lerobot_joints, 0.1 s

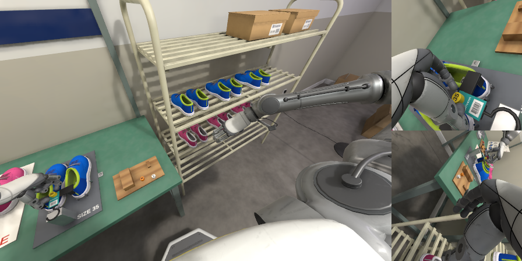R joints 64 102 -82 137 116 -26 -79, 464 -316 157, 44 8 -90, -16 99 1, 70, tips 12 8 134, 25 94 136, 6 94 136, -11 94 131. L joints 33 100 -67 131 45 -24 43, 488 403 104, -1 0 -100, -89 45 0, 13, tips 16 -30 122, 18 -72 123, 7 -47 78, -11 -43 70. Torso joints 723. Base. Camera 128 -30 624, 65 -26 -72, -38 -93 0
{"right_j1.pos": 64.3, "right_j2.pos": 101.7, "right_j3.pos": -82.0, "right_j4.pos": 137.4, "right_j5.pos": 115.7, "right_j6.pos": -25.9, "right_j7.pos": -79.2, "right_grip.pos": 67, "right_thumb_x.pos": 11.6, "right_thumb_y.pos": 7.8, "right_thumb_z.pos": 134.0, "right_index_x.pos": 24.7, "right_index_y.pos": 93.7, "right_index_z.pos": 135.7, "right_middle_x.pos": 6.3, "right_middle_y.pos": 94.1, "right_middle_z.pos": 135.5, "right_ring_x.pos": -11.0, "right_ring_y.pos": 94.5, "right_ring_z.pos": 131.5, "left_j1.pos": 32.8, "left_j2.pos": 100.0, "left_j3.pos": -66.6, "left_j4.pos": 131.2, "left_j5.pos": 45.3, "left_j6.pos": -24.2, "left_j7.pos": 43.2, "left_grip.pos": 13, "left_thumb_x.pos": 16.3, "left_thumb_y.pos": -30.0, "left_thumb_z.pos": 121.7, "left_index_x.pos": 17.6, "left_index_y.pos": -71.9, "left_index_z.pos": 123.5, "left_middle_x.pos": 7.2, "left_middle_y.pos": -47.2, "left_middle_z.pos": 77.8, "left_ring_x.pos": -10.5, "left_ring_y.pos": -43.4, "left_ring_z.pos": 70.0, "t1.pos": 723.5, "forward.pos": 0.0, "left.pos": 0.0, "turn_left.pos": 0.0}

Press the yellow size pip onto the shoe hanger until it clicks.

{"right_j1.pos": 64.3, "right_j2.pos": 101.7, "right_j3.pos": -82.0, "right_j4.pos": 137.4, "right_j5.pos": 115.7, "right_j6.pos": -25.9, "right_j7.pos": -79.2, "right_grip.pos": 67, "right_thumb_x.pos": 11.7, "right_thumb_y.pos": 7.9, "right_thumb_z.pos": 134.1, "right_index_x.pos": 24.6, "right_index_y.pos": 93.6, "right_index_z.pos": 135.7, "right_middle_x.pos": 6.1, "right_middle_y.pos": 94.1, "right_middle_z.pos": 135.5, "right_ring_x.pos": -11.0, "right_ring_y.pos": 94.3, "right_ring_z.pos": 131.5, "left_j1.pos": 32.8, "left_j2.pos": 100.0, "left_j3.pos": -66.6, "left_j4.pos": 131.2, "left_j5.pos": 45.3, "left_j6.pos": -24.2, "left_j7.pos": 43.2, "left_grip.pos": 13, "left_thumb_x.pos": 16.0, "left_thumb_y.pos": -29.9, "left_thumb_z.pos": 121.7, "left_index_x.pos": 17.3, "left_index_y.pos": -71.9, "left_index_z.pos": 123.4, "left_middle_x.pos": 6.2, "left_middle_y.pos": -47.2, "left_middle_z.pos": 79.8, "left_ring_x.pos": -10.5, "left_ring_y.pos": -43.4, "left_ring_z.pos": 71.4, "t1.pos": 723.5, "forward.pos": 0.0, "left.pos": 0.2, "turn_left.pos": 0.0}
